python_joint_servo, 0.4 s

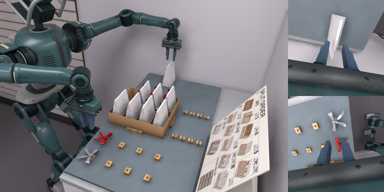R joints 118 38 -119 82 -67 83 -61, 528 -243 188, 0 0 -100, -99 -13 0, 24. L joints 116 53 -124 55 -70 89 -85, 535 495 184, 0 -1 -100, -99 -13 0, 30. Torso joints 339. Base. Camera 1053 -727 778, -42 72 -55, 86 51 1
right.servo_j([2.062, 0.666, -2.079, 1.433, -1.165, 1.454, -1.061])
right.gripper.move(0.024)
left.servo_j([2.024, 0.918, -2.165, 0.960, -1.215, 1.548, -1.484])
left.gripper.move(0.030)
torso.move(0.339)
base.move(0.000, 0.000, 0.000)

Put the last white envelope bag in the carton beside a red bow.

left.servo_j([1.953, 0.944, -2.117, 0.994, -1.261, 1.501, -1.461])
